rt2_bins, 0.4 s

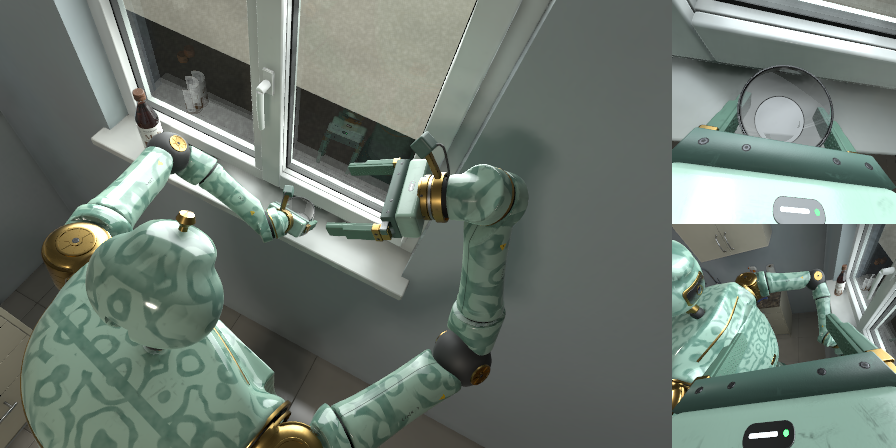R 328 -67 633, -35 81 -46, 92 39 -2, 110. L 540 186 71, 71 11 -70, 14 -99 -2, 91. Camera -29 -257 1191, 47 26 -84, 64 -76 12

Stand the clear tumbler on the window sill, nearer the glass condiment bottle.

0 128 128 128 128 128 128 0 122 158 130 128 128 131 53
